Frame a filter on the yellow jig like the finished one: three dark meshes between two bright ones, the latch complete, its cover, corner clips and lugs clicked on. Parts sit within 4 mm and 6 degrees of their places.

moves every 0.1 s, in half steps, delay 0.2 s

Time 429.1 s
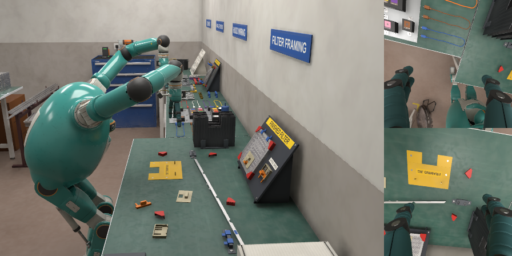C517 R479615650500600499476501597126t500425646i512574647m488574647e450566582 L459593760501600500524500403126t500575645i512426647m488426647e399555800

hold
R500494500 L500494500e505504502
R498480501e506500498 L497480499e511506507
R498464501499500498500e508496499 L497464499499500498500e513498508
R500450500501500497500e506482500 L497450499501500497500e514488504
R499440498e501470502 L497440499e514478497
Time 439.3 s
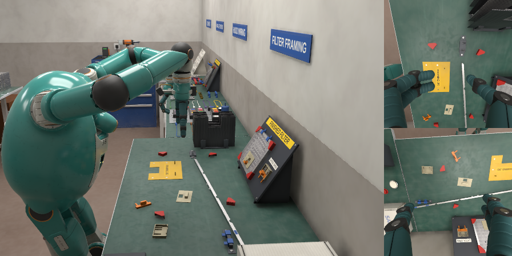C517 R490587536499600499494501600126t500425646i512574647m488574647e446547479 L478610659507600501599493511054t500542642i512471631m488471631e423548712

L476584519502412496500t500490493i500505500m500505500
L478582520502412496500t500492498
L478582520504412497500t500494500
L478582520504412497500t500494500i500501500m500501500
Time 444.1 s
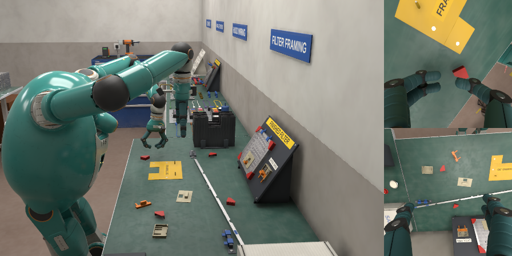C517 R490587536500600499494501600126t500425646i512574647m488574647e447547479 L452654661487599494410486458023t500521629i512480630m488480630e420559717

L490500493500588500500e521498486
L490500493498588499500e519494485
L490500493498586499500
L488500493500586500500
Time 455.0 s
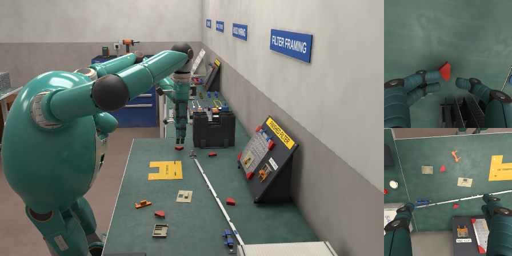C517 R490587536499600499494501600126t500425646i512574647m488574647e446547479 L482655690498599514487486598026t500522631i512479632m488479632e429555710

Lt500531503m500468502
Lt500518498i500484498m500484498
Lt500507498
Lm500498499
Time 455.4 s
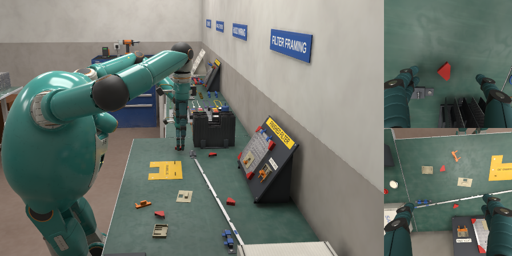C517 R490587536499600499494501600126t500425646i512574647m488574647e446547479 L482655690498599514487486598119t500568647i512432648m488431648e429555710

L500498500499500502500t500497499i500503499m500503499
L494488499494498503500t500488500i500511500m500511500
L484476500487494507500t500488500i500511500m500511500
L470454502477488513500t500489500i500511500m500511500
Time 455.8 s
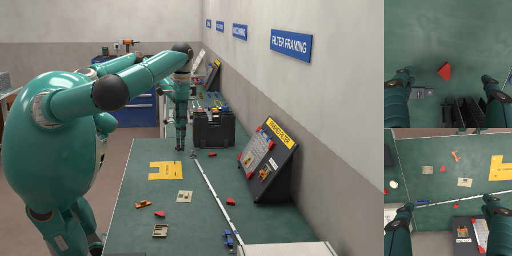C517 R490587536499600499494501600126t500425646i512574647m488574647e446547479 L482655690498599513487487598126t500574646i512428647m488428647e429555710

L459436500469484520500t500493499i500510499m500510499
L454424497462480525500t500495499i500510499m500510499
L454426493456480526500t500495500i500511500m500511500
L461434488454478525500t500494500i500512500m500512500
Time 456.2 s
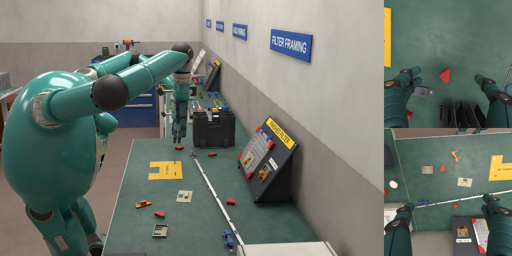C517 R490587536499600499494501600126t500425646i512574647m488574647e446547479 L476646690488599497480501598100t500560646i512442647m488442647e421552715

L471446482454478523500t500492500i500512500m500512500
L482460479452478517500t500492500i500512500m500512500
L489470478451478514500t500491500i500512500m500512500
L495478477450478512500t500492500i500512500m500512500
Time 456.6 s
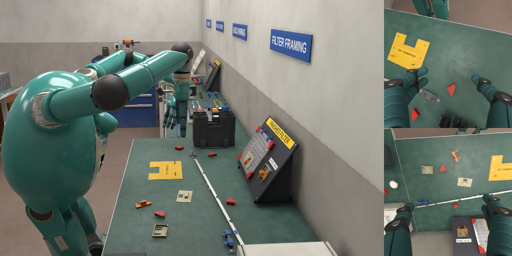C517 R490587536499600499494501600126t500425646i512574647m488574647e446547479 L467631687475589462463527589080t500553645i512456647m488455647e413552719

L499482477450478512500t500491500i500512500m500512500
L501484473450476512500t500491500i500512500m500512500
L503484470450476512500t500488500i500512500m500512500
L502488471450476512500t500488500i500512500m500512500e505526503
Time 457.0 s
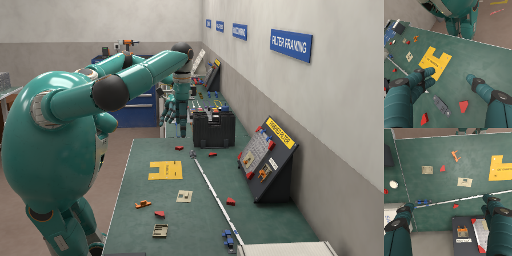C517 R490587536499600499494501600126t500425646i512574647m488574647e446547479 L466625681476567429446552567057t500543645i512469647m488469647e411556721

L501492473450476512500t500488500i500512500m500512500
L500496475452476513500t500488500i500505500m500505500
L500498479455472512500t500488500i500506500m500506500
L498498483465464510500t500488500
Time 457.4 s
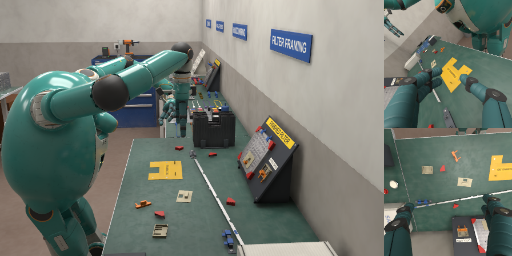C517 R490587536500600499494501600126t500425646i512574647m488574647e446547479 L466621674486534407432565534029t500529646i512483647m488483647e411562722

L494498485475454512500t500499499i500503499m500503499
L491502488479450514500t500496498i500506498m500506498
L490504490481450515500t500497500i500501500m500501500
L492508493482450513500t500494499i500502499m500503499
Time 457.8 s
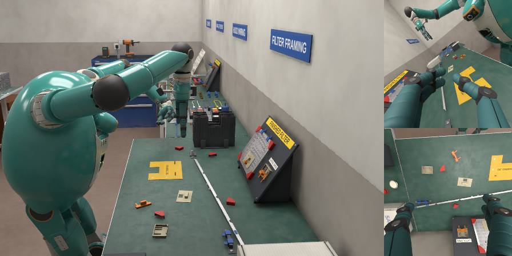C517 R490587536499600499494501600126t500425646i512574647m488574647e446547479 L467620670510507401423563497012t500517645i512488647m488488647e405566725

L493508496482450513500t500492498i500504499m500504499
L492510498481450515500t500499501i500499501m500499501
L493510501481448515500t500500501i500500501m500500501
L496510507481448515500t500497499i500502499m500502499
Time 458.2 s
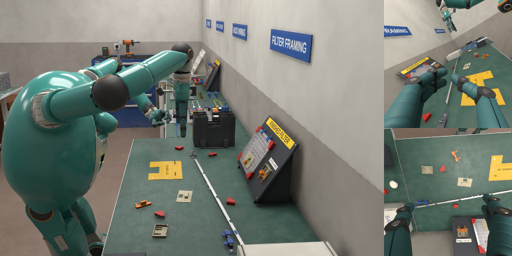C517 R490587536499600499494501600126t500425646i512574647m488574647e446547479 L466621669546496411425552459004t500512644i512491645m488491646e395564727

L500510513482450513500t500500501i500498500m500498500
L504510523480450512500
L510512533479450514500
L515516547479452514500e506510501
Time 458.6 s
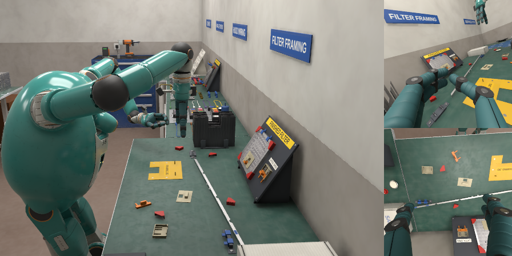C517 R490587536499600499494501600126t500425646i512574647m488574647e446547479 L465623671576491436443537427001t500510644i512492645m488492645e389564728

L520516559479452514500e512508500
L524516568477452513500
L529516573477452513500
L534520564479454514500
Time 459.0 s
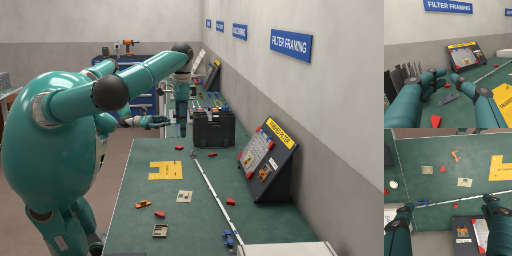C517 R490587536499600499494501600126t500425646i512574647m488574647e447547479 L469627681595492469471518406005t500512646i512490646m488489646e390566728

L539522551482460513500
L548528537489476508500
L556536531496490503500
L562542520
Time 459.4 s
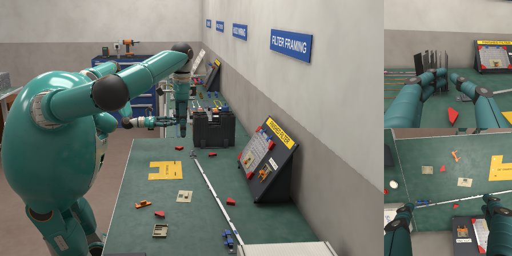C517 R490587536499600499494501600126t500425646i512574647m488574647e446547479 L476631696600499501501502400006t500512646i512489646m488489646e393569728

L561542508
L551534503
L538526500e531522489
L521514500
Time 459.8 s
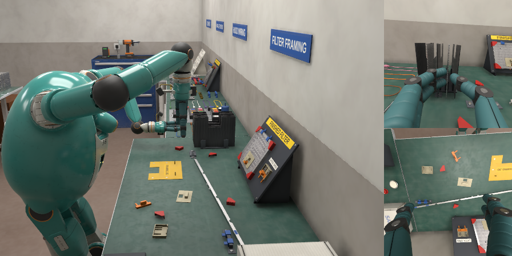C517 R490587536499600499494501600126t500425646i512574647m488574647e447547479 L489639700600500506506500400006t500512646i512489646m488489646e401577726

hold
hold
hold
L511496501
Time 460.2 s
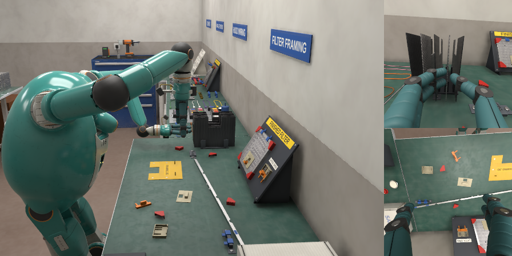C517 R490587536499600499494501600126t500425646i512574647m488574647e447547479 L494643700600500506506500400006t500512646i512489646m488489646e405580725

L521492503
L528492504
L526496503
L522498501
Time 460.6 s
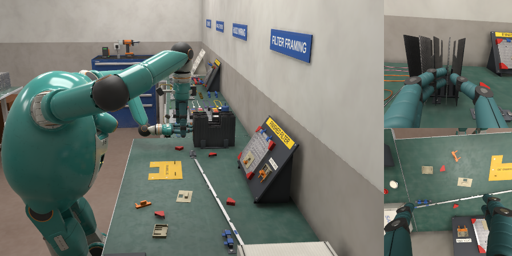C517 R490587536499600499494501600126t500425646i512574647m488574647e447547479 L497641701600500506506500400006t500512646i512489646m488489646e406580724

L518500501
hold
hold
Lt500495500i500503501m500503501
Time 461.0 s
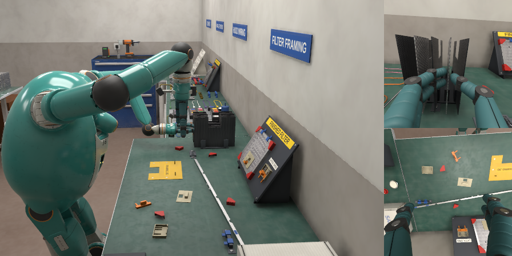C517 R490587536499600499494501600126t500425646i512574647m488574647e447547479 L501641701600500506506500400006t500512646i512489646m488489646e408581724

Lt500494500i500504501m500504501
Lt500494500i500505500m500505500
Lt500498499i500502499m500502499
Lt500493496i500506497m500505497
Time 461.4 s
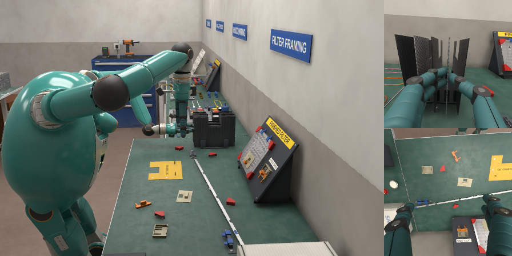C517 R490587536499600499494501600126t500425646i512574647m488574647e447547479 L501641701600500506506500400000t500508646i512491647m488491647e408581724

Lt500487493i500510495m500509495
Lt500484491i500512494m500512494
Lt500485492
Lm500511495
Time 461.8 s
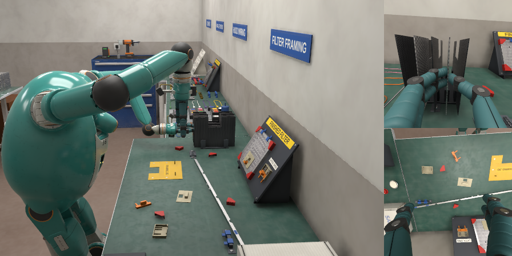C517 R490587536499600499494501600126t500425646i512574647m488574647e447547479 L501641701600500506506500400000t500507645i512493646m488493646e408581724

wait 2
L500482500
L502462501
L502432501
L500408500
L503392499e461426508
